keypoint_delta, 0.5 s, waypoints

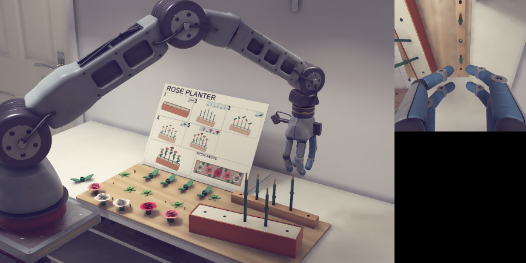R 278 620 1305, 0 100 0, 56 0 83, 22, tips 18 -19 146, 18 19 147, -18 19 146, -18 -19 146. Base. Camera 802, 0 37 93, 100 0 0

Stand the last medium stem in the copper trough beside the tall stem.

R502551499498500497503500504t500499500i500500500m500499500r500500500 B500500500
